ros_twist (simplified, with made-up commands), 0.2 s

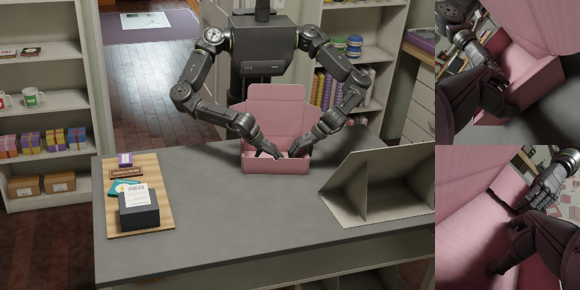R 517 -50 14, 1 2 -100, 19 98 2, 81, tips 13 -11 102, 17 89 104, 3 90 105, -10 90 102, -23 87 86. L 528 73 40, 0 0 -100, 15 99 0, 49, tips 13 -11 105, 17 -74 106, 3 -71 105, -10 -67 102, -23 -68 92. Base. Camera 1923 -443 975, -85 12 -52, 13 99 1

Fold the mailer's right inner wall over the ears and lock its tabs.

right_twist: {linear: {x: 0.000, y: 0.000, z: 0.000}, angular: {x: 0.00, y: 0.00, z: 0.00}}
right_gripper: {position: 0.081}
right_thumb: {thumb_x: 0.000, thumb_y: 0.002, thumb_z: 0.006}
right_index: {index_x: 0.000, index_y: 0.000, index_z: 0.000}
right_middle: {middle_x: 0.000, middle_y: 0.000, middle_z: 0.000}
right_ring: {ring_x: 0.000, ring_y: 0.000, ring_z: 0.000}
right_little: {little_x: 0.000, little_y: 0.000, little_z: 0.000}
left_twist: {linear: {x: 0.000, y: 0.013, z: -0.046}, angular: {x: 0.00, y: 0.00, z: 0.00}}
left_gripper: {position: 0.044}
left_thumb: {thumb_x: 0.000, thumb_y: -0.018, thumb_z: 0.001}
left_index: {index_x: 0.000, index_y: 0.014, index_z: 0.004}
left_middle: {middle_x: -0.001, middle_y: 0.012, middle_z: 0.000}
left_ring: {ring_x: 0.000, ring_y: -0.008, ring_z: 0.000}
left_little: {little_x: 0.000, little_y: -0.011, little_z: 0.000}
cmd_vel: {linear: {x: 0.000, y: 0.000}, angular: {z: 0.00}}
